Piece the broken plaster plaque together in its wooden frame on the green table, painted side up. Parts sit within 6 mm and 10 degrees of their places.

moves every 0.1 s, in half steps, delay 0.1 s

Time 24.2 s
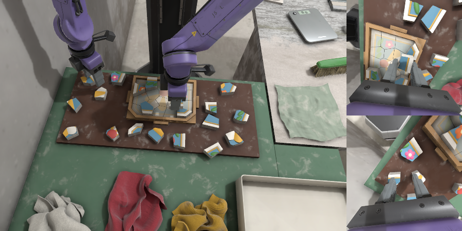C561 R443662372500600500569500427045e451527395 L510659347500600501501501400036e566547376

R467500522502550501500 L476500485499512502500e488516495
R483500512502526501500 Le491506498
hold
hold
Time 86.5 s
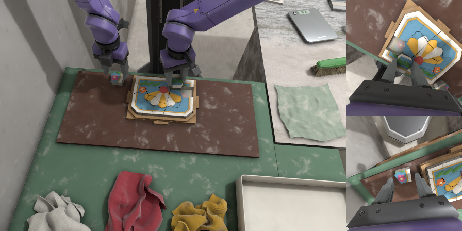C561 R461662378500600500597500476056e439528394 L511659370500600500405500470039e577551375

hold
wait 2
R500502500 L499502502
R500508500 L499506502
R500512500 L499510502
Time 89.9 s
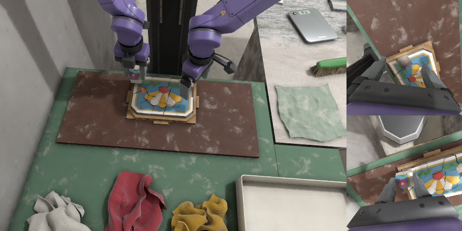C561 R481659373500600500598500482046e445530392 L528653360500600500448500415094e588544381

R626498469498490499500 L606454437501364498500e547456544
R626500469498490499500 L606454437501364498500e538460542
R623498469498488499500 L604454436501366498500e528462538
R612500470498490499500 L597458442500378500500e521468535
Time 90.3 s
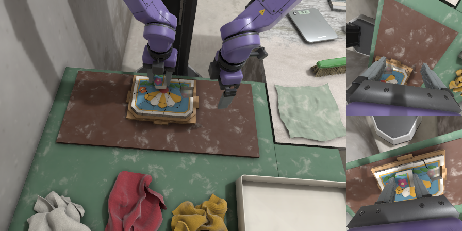C561 R504659367499600500599501488046e458539388 L548645348500600500532500405094e598535390

R598498475500490497500 L583462449500394500500e513474526
R572500481 L560472464500422500500e506482518
R547498487e519528492 L539480475500448497500e502488510
R524500493500498500500e507518495 L520492488500472497500e499494504
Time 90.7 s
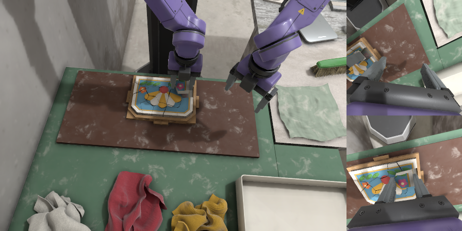C561 R518659364500600500600500493046e464544387 L560640341499600500576501435094e600532393

hold
hold
hold
hold
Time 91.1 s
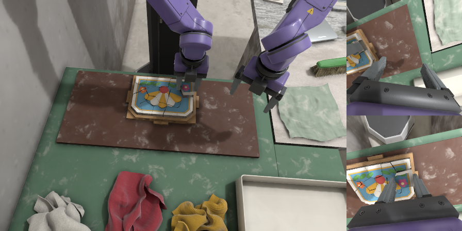C561 R521659363500600500600500494046e465546387 L563639340500600500583500445094e599531394

R500502500
R500506500
R500512500e495514493
R500514500e494516492
R500514500e492518491
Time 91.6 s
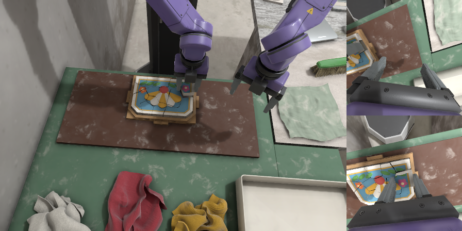C561 R521660363500600500600500494046e465547386 L563639340500600500583500445094e599531394

R500514500e494516492
R499514502e497514495
R499514502 L500498500
R499512502
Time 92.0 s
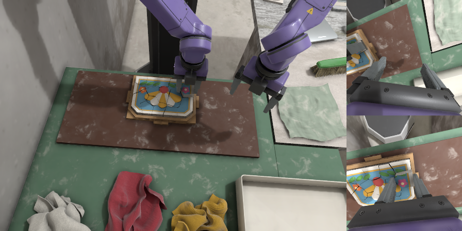C561 R521663363500600500600500494046e464551385 L563639340500600500583500445094e599531394

R499510502
hold
hold
hold
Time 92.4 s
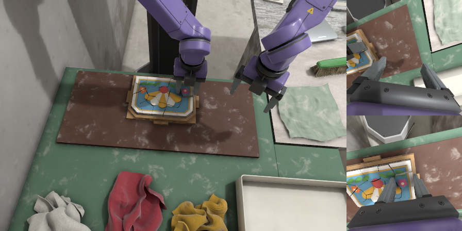C561 R521664363500600500600500494046e464551385 L563638340500600500583500445094e599531394

hold
R500500500500500500510
R500498500500500500506
R500490500
R497482500
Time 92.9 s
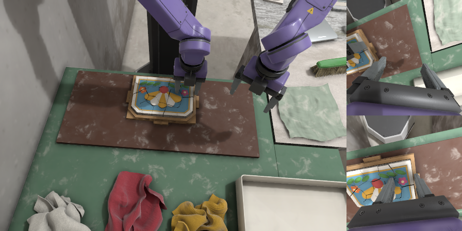C561 R521664363500600500600500494052e464551385 L563638340500600500583500445094e599531394

R487478500500508500500
R470478499500516500500
R443476500500532500500
R418470500500546500540e449444512
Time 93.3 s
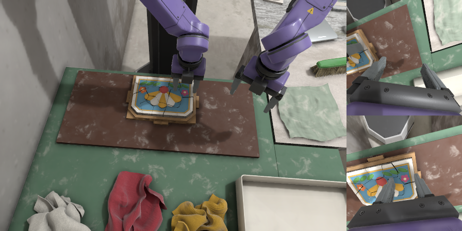C561 R519661363500600500599500489052e463548385 L563638340500600500583500445094e599531394

R392462499500562500540e435432519
R373458497500572500537e427428526
R365456498500578500500e425426534
R364456499500580500500e426430540
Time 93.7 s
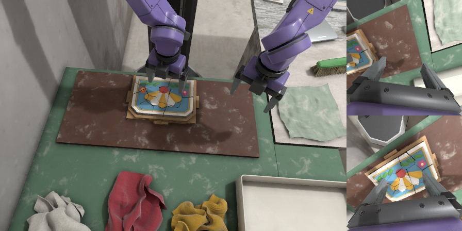C561 R498654362500600499587499451094e450535389 L563638340500600500583500445094e599531394

R373458500502574501500
R389464500502564501500
R418474500502546501500
R446484500502532501500
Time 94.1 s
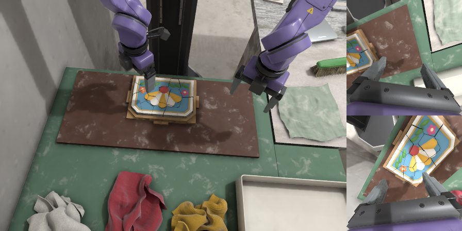C561 R481648362500600500565500424094e442528394 L563638340500600500583500445094e599531394

R472492500
hold
hold
hold
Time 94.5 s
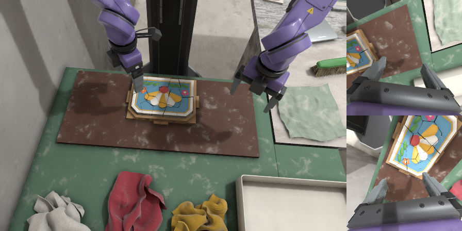C561 R476647362500600500557500418094e439525397 L563638340500600500583500445094e599531394

hold
R497498500500502500500
R485498503502508501500
R462496508506518502500e507484514
R437490511507532504500e517472524
R416482508506544502500e526460537
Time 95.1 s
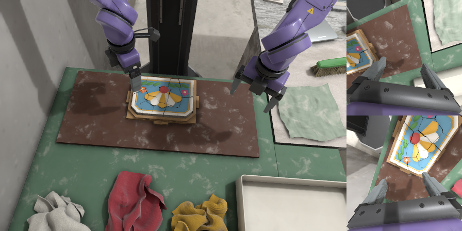C561 R474646362499600501554501416094e438524397 L563638339500600500583500445094e599531394

R405472502502554501500e529456544
R406464495497556500500e529458544
R418462490493552499500e525464542
R438470488493538499500e520474529
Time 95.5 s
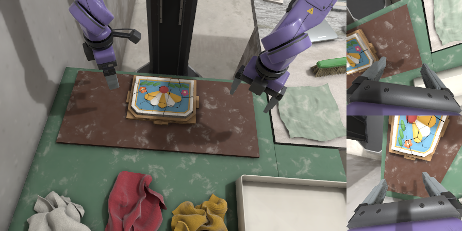C561 R460643363499600503529504404094e442518404 L563638340500600500583500445094e599531394

R464482491494524501500
hold
hold
hold
